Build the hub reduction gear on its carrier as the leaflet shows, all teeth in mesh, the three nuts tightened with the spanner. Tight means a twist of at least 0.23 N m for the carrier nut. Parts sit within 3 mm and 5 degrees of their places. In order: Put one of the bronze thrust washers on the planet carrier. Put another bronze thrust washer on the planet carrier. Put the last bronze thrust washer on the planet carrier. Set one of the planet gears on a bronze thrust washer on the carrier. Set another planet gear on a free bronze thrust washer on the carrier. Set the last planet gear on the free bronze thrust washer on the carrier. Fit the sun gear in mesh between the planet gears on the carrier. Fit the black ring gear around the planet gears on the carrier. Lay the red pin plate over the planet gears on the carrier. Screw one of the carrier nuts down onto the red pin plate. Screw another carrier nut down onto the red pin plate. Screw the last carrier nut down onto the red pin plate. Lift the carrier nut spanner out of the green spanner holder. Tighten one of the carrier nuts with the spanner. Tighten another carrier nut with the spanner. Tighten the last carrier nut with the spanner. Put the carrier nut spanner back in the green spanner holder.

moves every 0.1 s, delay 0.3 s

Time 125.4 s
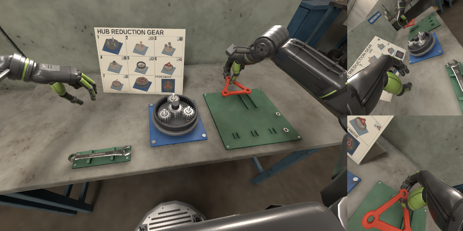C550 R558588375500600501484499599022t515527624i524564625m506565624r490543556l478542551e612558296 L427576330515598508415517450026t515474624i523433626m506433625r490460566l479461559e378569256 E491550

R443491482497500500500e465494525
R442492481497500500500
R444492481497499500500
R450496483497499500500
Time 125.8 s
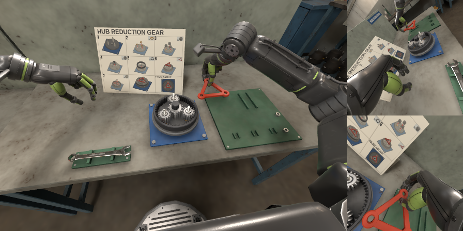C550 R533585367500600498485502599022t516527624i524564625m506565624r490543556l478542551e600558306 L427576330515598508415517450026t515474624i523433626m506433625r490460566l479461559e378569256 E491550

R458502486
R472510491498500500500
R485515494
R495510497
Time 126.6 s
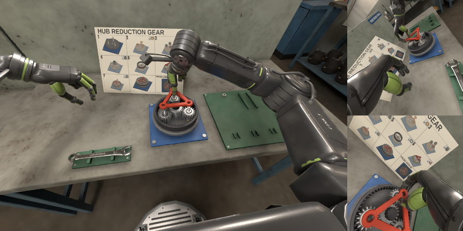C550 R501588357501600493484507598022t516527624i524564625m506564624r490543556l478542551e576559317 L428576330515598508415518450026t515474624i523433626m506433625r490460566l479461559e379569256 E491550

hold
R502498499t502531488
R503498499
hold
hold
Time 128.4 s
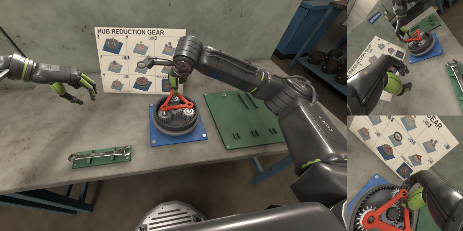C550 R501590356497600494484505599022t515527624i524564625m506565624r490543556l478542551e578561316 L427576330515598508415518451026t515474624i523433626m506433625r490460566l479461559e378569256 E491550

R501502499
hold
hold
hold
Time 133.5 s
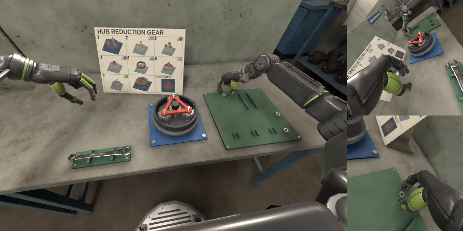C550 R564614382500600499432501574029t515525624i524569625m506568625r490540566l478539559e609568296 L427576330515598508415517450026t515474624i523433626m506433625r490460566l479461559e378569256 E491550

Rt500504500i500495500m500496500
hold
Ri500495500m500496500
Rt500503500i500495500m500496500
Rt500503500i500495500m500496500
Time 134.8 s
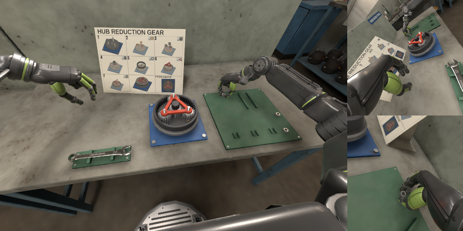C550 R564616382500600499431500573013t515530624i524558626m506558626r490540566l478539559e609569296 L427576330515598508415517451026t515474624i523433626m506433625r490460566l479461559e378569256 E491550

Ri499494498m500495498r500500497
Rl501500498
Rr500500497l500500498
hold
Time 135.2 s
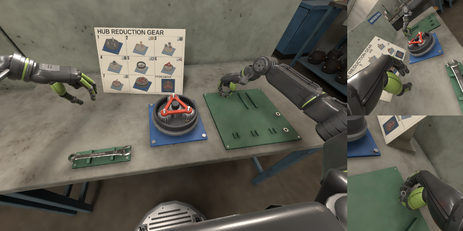C550 R564616382500600499431501573011t516532624i523559625m507558625r490540563l479539557e609569296 L427576330515598508415517451026t515474624i523433626m506433625r490460566l479461559e378569256 E491550

R500499499t501510497m499495498r500501497l500500498
R500492499
R500483499r500501497l500501498
R501469499501500500500
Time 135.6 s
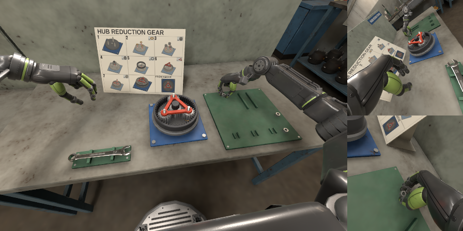C550 R564616382500600499431501573011t515532624i523558625m507558625r490540560l479540554e609569296 L427576330515598508415517451026t515474624i523433626m506433625r490460566l479461559e378569256 E491550

R500460498e502483504
R494458495500497500500r500501499l500501499
R486462491500493500500
R470471481500485500500
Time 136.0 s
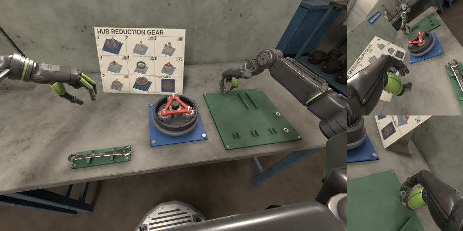C550 R565607382500600500431500573011t516532624i523558625m506558625r490541557l478541552e609566296 L427576330515598508415517451026t515474624i523433626m506433625r490460566l479461559e378569256 E491550

R456479472500478500500
R450486468500474500500
R449489467500473500500
R448491466499473500500e483500514
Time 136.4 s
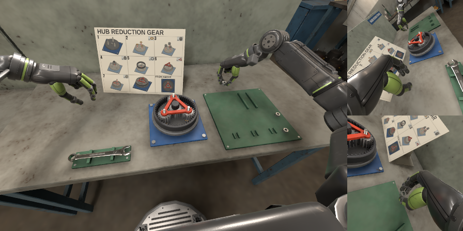C550 R555593376500600500420500561011t516532624i523558625m506558625r490542556l478542551e609561298 L427576330515598508415517450026t515474624i523433626m506433625r490460566l479461559e378569256 E491550

R448491465499473500500e480499516
R448491466499474501500e476499518
R448492466499474501500
R448491466500473501500
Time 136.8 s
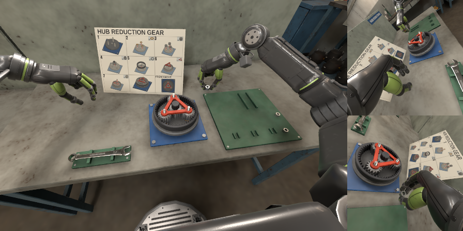C550 R536589363501600500404501530011t516532624i523558625m506558625r490542556l478542551e604561303 L427576330515598508415517450026t515474624i523433626m506433625r490460566l479461559e378569256 E491550

R449492466500474501500
R452494468500476500500
R457497471500478500500
R469504479499483501500
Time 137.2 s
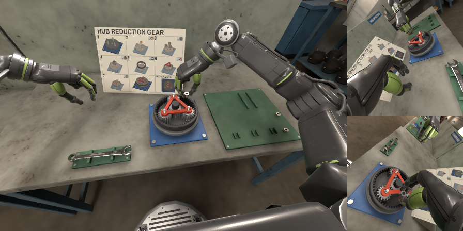C550 R513585348500600500401500489011t516532624i523558625m506558625r490542556l478542551e592561311 L427575330515598508415517451026t515474624i523433626m506433625r490460566l479461559e378569256 E491550

R480510486499489501500
R491508493500495500500
hold
hold
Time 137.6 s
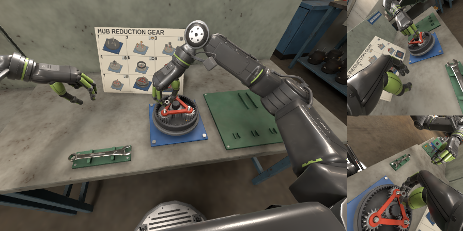C550 R494586336500600499410500456011t516532624i523558625m506558625r490542556l478542551e577562317 L428575330515598508415518451026t515474624i523433626m506433625r490460566l479461559e379569256 E491550

hold
R501499499
hold
R502499499
hold
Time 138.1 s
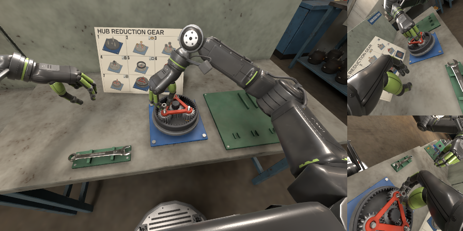C550 R492587335500600499411500454011t516532624i523558625m506558625r490542556l478542551e574563317 L427575330515598508415518451026t515474624i523433626m506433625r490460566l479461559e378569256 E491550

R502500499t500510497m500496498r499501499
hold
R501499499
hold
R501500499500501501500
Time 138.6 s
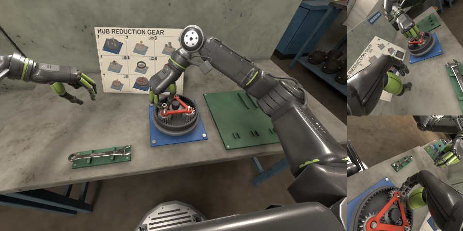C550 R493587335500600499411500454011t515532624i523558625m506558625r490543556l478542551e574563317 L427575330515598508415518450026t515474624i523433626m506433625r490460566l479461559e378569256 E491550

R501502499500503501500
R502504499500504500500
R501504498
R501504499
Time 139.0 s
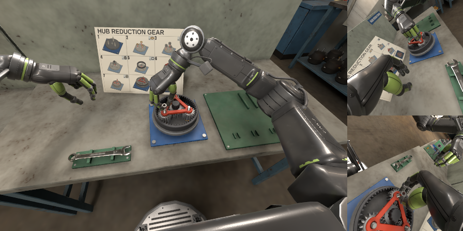C550 R493588335500600499411499455011t515532624i523558625m506558625r490543556l478542551e575564317 L427575330515598508415518450026t515474624i523433626m506433625r490460566l479461559e378569256 E491550

R501504499
R501504499
R501504499
R501503499
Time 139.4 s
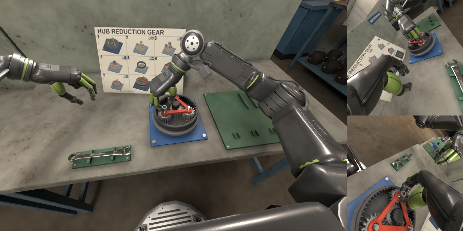C550 R493589334500600499409500458011t515532624i523558625m506558625r490543556l478542551e576565316 L427575330515598508415518450026t515474624i523433626m506433625r490460566l479461559e378569256 E491550

hold
hold
hold
R502499500500523500500e517497495
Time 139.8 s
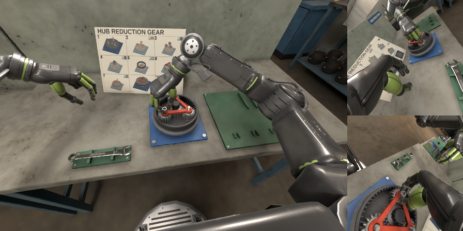C550 R493591334500600499409500458011t515532624i523558625m506558625r490543556l478542551e576566316 L427575330515598508415518450026t515474624i523433626m506433625r490460566l479461559e378569256 E491550

R502499500500545499500
R502499499501551500500
R501500499501550500500e515501494
R501500500500550500500
R501499500500550500500
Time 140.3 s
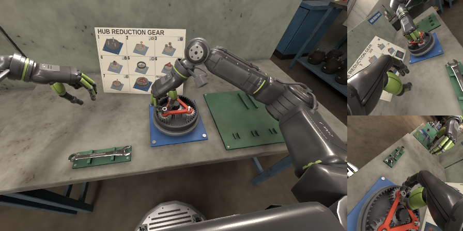C550 R493592335501600499401501489011t515532624i524559625m506558625r490543556l478542551e583565314 L428576330516598508415518451026t515474624i523433626m506433625r490460566l479461559e378569256 E491550

R501499500500551500500
R501500500500552500500
R501499499500554499500
R501499499500554499500e456482514
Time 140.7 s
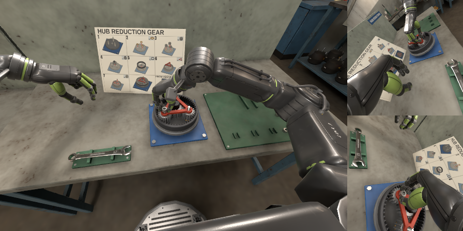C550 R493592335500600499420501560011t514532624i524558625m506559625r490543556l478542551e585564313 L427575330515598508415518451026t515474624i523433626m506433625r490460566l479461559e378569256 E491550

R501500499500554499500t502509498i499494498m500495499e458461514
R501500499501554499500e457453511
R501499499500554499500e456452505 Le500499500
R501499499500554499500e458451499
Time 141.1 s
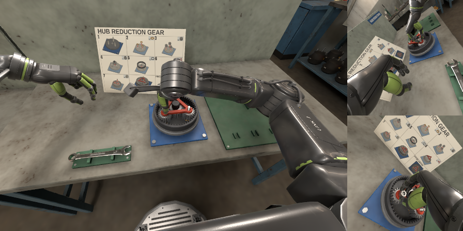C550 R493592335500600499486501599011t514532624i523558625m506558625r490543556l478542551e570562318 L427576330515598508415517450026t515474624i523433626m506433625r490460566l479461559e379569256 E491550

R501500499500554500500e458454494
R501499499500555500500e463468492
R501499499500546500500t503511497e471482493
R501499499500533500500e481491495
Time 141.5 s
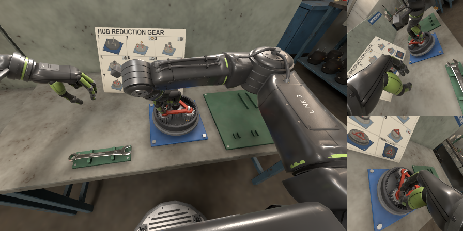C550 R493592335500600499562500578011t515532624i524558625m506558626r490543556l478542551e552541320 L428576330516598508415518450026t515474624i523433626m506433625r490460566l479461559e379569256 E491550

R501499499500524500500e487494496
R501499499500521500500e489495496
R501500498500520500500t502510497e486482492
R501499499500515501500t501505499i499498499m500498499e486476490
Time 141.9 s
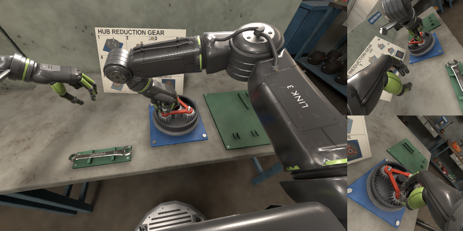C550 R493592335501600500596499527011t515532624i524558625m506558626r490543556l478542551e541531317 L428576330515598508415518450026t515474624i523433626m506433625r490460566l479461559e379569256 E491550

R501499500500506501500t499500500i500501500m500501500
R501499499500499500500t500497500i500502500m500502500
R501499499500497500500t500495500i500504500m500504500e501506502
R501499500500484500500t500493500i500507500m500509500r500498502l500499502e506503502
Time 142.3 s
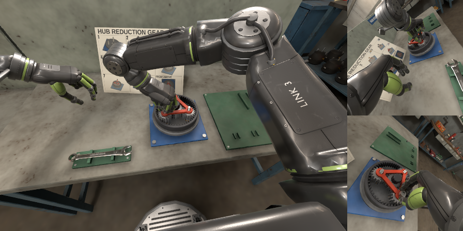C550 R493592334500600500600500493011t516532624i524558625m507558626r490543556l478542551e535524314 L428576330515598508415518451026t515474624i523433626m506433625r490460566l479461559e379569256 E491550

R502500500500464500500t500497500i500507500r500499504l501498503
R501499499500451501500r501497505l501498506
R501498498500447501500m500501499r500499506l500500504e524484499
R502498499500447500500r500500504l500500503
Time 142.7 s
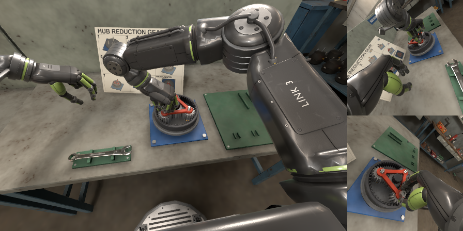C550 R493592335500600499600500497018t515528624i524561625m507561626r490543556l478542551e536524314 L428576330515598508415518450026t515474624i523433626m506433625r490460566l479461559e379569256 E491550

R502499500500447500500r500501503l500500502
R501499500500447501500r500500502e540493498
R501499499500448501500r500500502
R501499499500448500500l501500501e548502497
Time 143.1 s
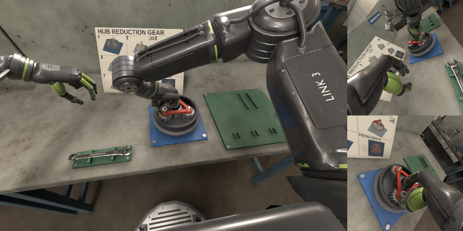C550 R493592335500600499570500572026t515526624i524567625m507567625r490540563l478540557e547518314 L428576330516598508415518451026t515474624i523433626m506433625r490460566l479461559e379569256 E491550

R502499499500448500500r500500501
R502499500500449501500e548509493
R501500500500452501500l500499501
R501499500500456501500
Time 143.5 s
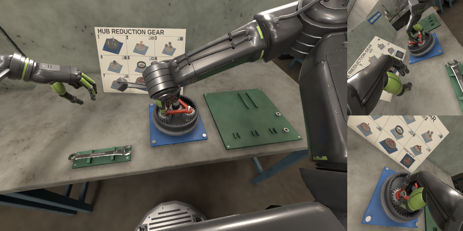C550 R493592335500600499507501600026t515526624i524568625m507567625r490540565l478540558e566517314 L428575330516598508415518451026t515474624i523433626m506433625r490460566l479461559e379569256 E491550

R502500500499461501500
R502499501499465501500
R501499500499467501500
R501499500500467501500e504513502
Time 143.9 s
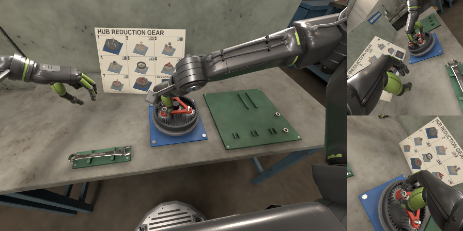C550 R492592334501600500431501572026t515526624i524568625m507567625r490540566l479539560e583521311 L427576330515598508415518450026t515474624i523433626m506433625r490460566l479461559e378569256 E491550

R500499500500468501500
R500499500500467500500
R501499499500463500500
R501499499500457500500e482525512
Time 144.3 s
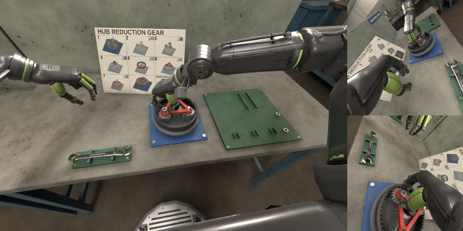C550 R493592334500600500404500529026t515526624i524568625m507567625r490540566l478539560e587526310 L427576330515598508415518450026t515474624i523433626m506433625r490460566l479461559e378569256 E491550

R501500499500453500500
R500499499500449501500
R500499499500447501500e454512513
R501499499500446500500
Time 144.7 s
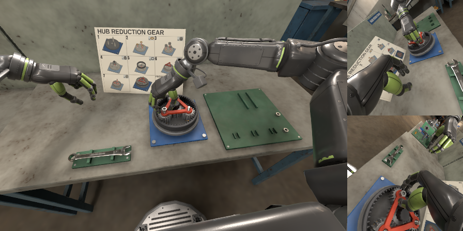C550 R493592335501600500403501474026t515526624i524568625m507567625r490540566l478539560e583537315 L427575330515598508415517450026t515474624i523433626m506433625r490460566l479461559e378569256 E491550

R501499499501446500500e445500507
R501500498501446500500
R501499499501459499500t500504500i500496500m500496500
hold
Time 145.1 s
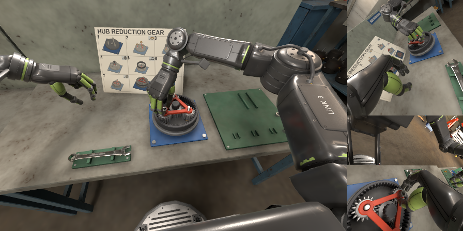C550 R493592335499600499441499419026t515526624i524568625m507567625r490540566l478539560e565543320 L427576330515598508415517451026t515474624i523433626m506433625r490460566l479461559e378569256 E491550

Rt500504500i500496500
R503500500501502499500t500504500i500496500m500496500
Ri500496500
R500499499t500503500i500496500m500496500
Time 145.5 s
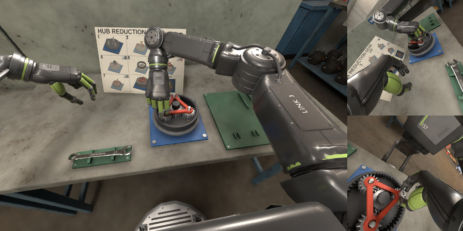C550 R493592334500600499504499400021t515529624i524565625m507565625r490540566l478539560e551543320 L428576330516598508415518450026t515474624i523433626m506433625r490460566l479461559e379569256 E491550

Rt500504500i500496500m500501500
R501499499t499500500i500501500m499500500
Rt500504498i499498499m500498499l501500499
R501499499500512500500t500507498i499497499m500496499r500500497l501500497e509498500
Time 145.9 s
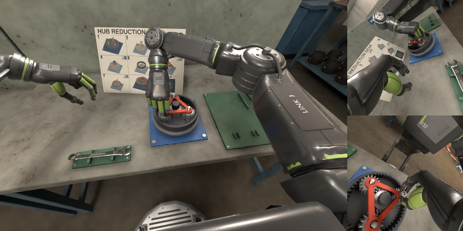C550 R493592335500600500502500400014t515532624i524560625m507561625r490540566l478539560e550543320 L428575330515598508415517451026t515474624i523433626m506433625r490460566l479461559e378569256 E491550

R501499499500533500500t500504499i499498500m500498500
R501499499501548501500t500505499i500497499r500500497e547500498
R502499499501553501500t501506498m500499499r500500497l501500497
R502499499500554500500t503507498i499496498m500498499e551496491
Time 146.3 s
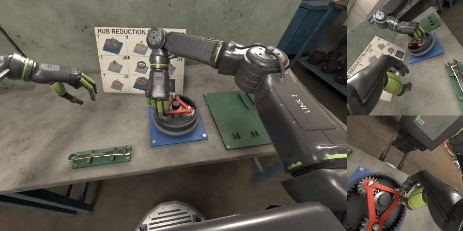C550 R493592335501600500488500401012t515533624i524560625m506560625r490540564l479539558e552543320 L428576330516598508415518450026t515474624i523433626m506433625r490460566l479461559e379569256 E491550

R501499499500554500500t504507498i499496499r500500497
R501498498500552501500t504508498i499495498m500497499r500500497l500500498e541485486
R501498498501548501500i499494498e532476485
R501499498501543501500t504509498m500497499r500501498l500501498e519467486
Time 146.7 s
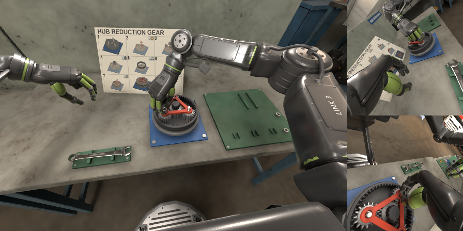C550 R493593335501600500421501438011t513534623i524560625m506559624r490540561l479539555e572542318 L428576330516598508415518451026t515474624i523433626m506433625r490460566l479461559e378569256 E491550

R501498498500538501500r500501498
R501498499500534501500l500501499
R500499499501532500500i499494498r499501499l500501499
R500499499501531500500
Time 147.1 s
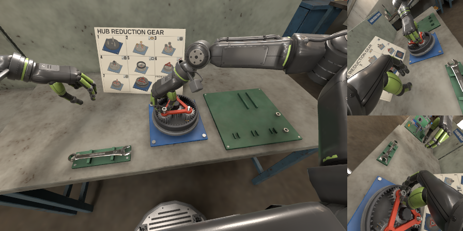C550 R493592335501600500400501503010t514534624i524560625m506558624r490540558l479539553e586532313 L427575330515598508415518450026t515474624i523433626m506433625r490460566l479461559e378569256 E491550

R500499498501530499500e489482497
R500499498500530499500t504510497r500501499l500501499e493501504
R500499499501533500500e493516510
R500499499501542500500e482516513
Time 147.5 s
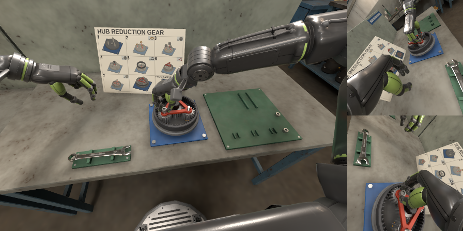C550 R493592335500600500413500548010t515534624i524560625m506558624r490541557l479541552e585518309 L427575330515598508415518451026t515474624i523433626m506433625r490460566l479461559e378569256 E491550

R500499499501550500500
R499499500501553499500
R499499500501554499500e447493509
R500499500501554499500
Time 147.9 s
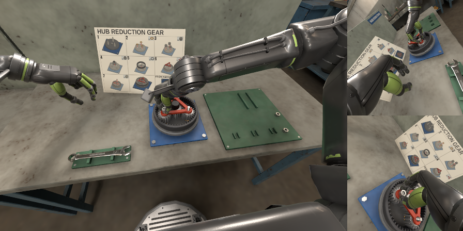C550 R493592334500600499452501588010t515534624i524560625m506558624r490542556l478542551e580522312 L427576330515598508415517450026t515474624i523433626m506433625r490460566l479461559e378569256 E491550

R500499500501553499500e448498503
R500499500501553499500e450498499
R500498501501554499500
R500499501500554499500e461505497
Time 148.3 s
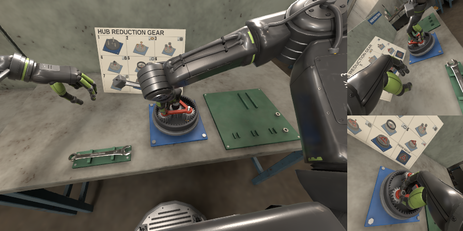C550 R493593335500600499530501595010t515534624i524560625m506558624r490542556l478542551e561520316 L427576330515598508415518451026t515474624i523433626m506433625r490460566l479461559e378569256 E491550

R501499500500553499500e464499494
R501498501500553499500
R501498501500547499500t503506498i499496499m500499500r500501500
R502499500500526499500t501501500i500499500m500499500r500501500
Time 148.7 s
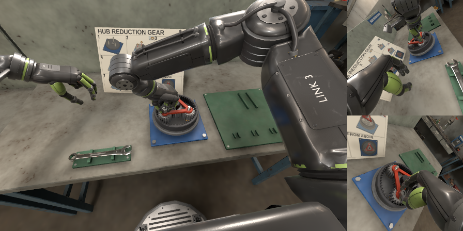C550 R493592335500600499589501545010t515534624i524560625m506558624r490542556l478542551e543521315 L428576330515598508415518451026t515474624i523433626m506433625r490460566l479461559e379569257 E491550

R502499500t500498500i500501500m500501500r500499500e499509502
R502498500500499500500t500497500i500504500m500504500r500499500
R502499500500491500500t500495500i500506500m500507500r500499501l500500501
R501499499500472500500t501494500m500508500r500499504l500499503
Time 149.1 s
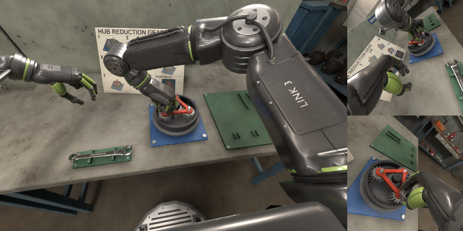C550 R493593334500600499600500494011t514533624i524560625m506558624r490543556l478542551e536524314 L428576330515598508415518451026t515474624i523433626m506433625r490460566l479461559e379569256 E491550

R501499499500455500500l501497504
R501498499500448500500t501498500m500503501r500499507l501498505
R501498499500447500500i500501500l500499503
R501499499500447500500r500500504l500500502
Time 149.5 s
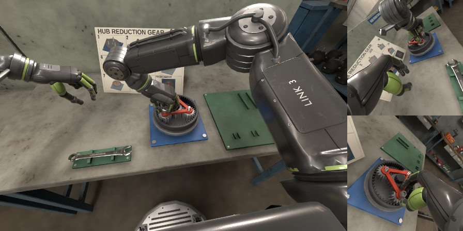C550 R493593335500600499599500513022t514528624i524566625m506565624r490541557l478541552e538524315 L428576330515598508415518450026t515474624i523433626m506433625r490460566l479461559e379569256 E491550

R502499499500448500500r500500502l500500502
R502499500500448501500r500500502e543495498
R501499500500447501500l501500502
R501499499500447500500
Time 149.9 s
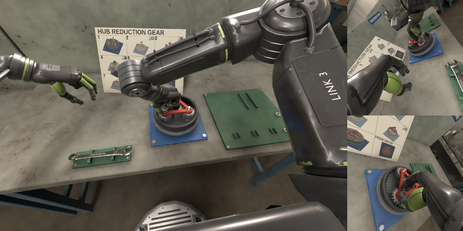C550 R493592335501600500560500580026t515526624i524567625m506568625r490540564l478539556e549519315 L428576330516598508415518451026t515474624i523433626m506433625r490460566l479461559e379569256 E491550

R501499499500448500500e548508493
R502499499500450500500l500500501
R502499500499453501500
R501500500499458501500e526509493
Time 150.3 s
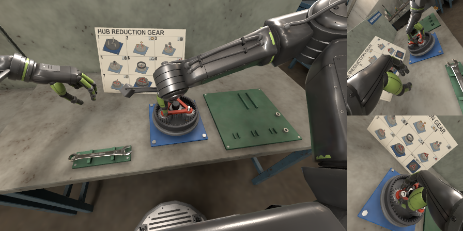C550 R493592335501600500475500597026t515526624i524567625m506568625r490540566l479539559e569519314 L428576330516598508415518451026t515474624i523433626m506433625r490460566l479461559e378569256 E491550

R501500500499464501500
R501499500500467501500
R501499500500468501500e508513501
R501499500500467500500
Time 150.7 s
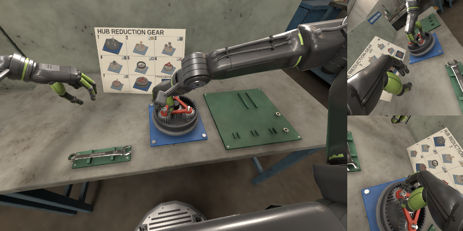C550 R492592334501600501420501560026t515526624i524567625m506568625r490540566l479539560e584523311 L427575330515598508415517450026t515474624i523433626m506433625r490460566l479461559e378569256 E491550

R501499500500466500500
R501499500500463500500
R501499499500458500500e483525512
R500499498500454500500
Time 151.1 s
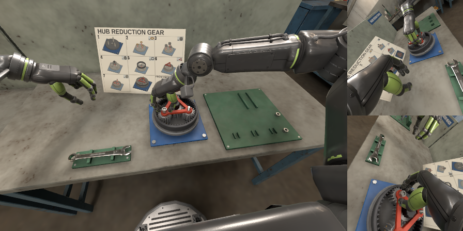C550 R493592335501600501401501515026t515526624i524567625m506568625r490540566l479539560e588529311 L427575330515598508415518450026t515474624i523433626m506433625r490460566l479461559e378569256 E491550

R500499499500450500500
R501500499500447500500e455513514
R501499499500447500500
R500499499500447500500e446503508
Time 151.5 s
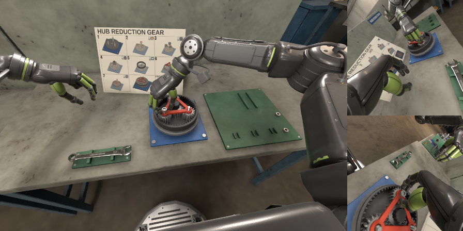C550 R493592335500600501412501453026t515526624i524567625m506568625r490540566l479539560e581539316 L427576330515598508415517451026t515474624i523433626m506433625r490460566l479461559e378569256 E491550

R501500499500447499500
R501499499501456499500t500504500i500496500m500495500
R501499499501477499500e476495499
Ri500495500m500495500
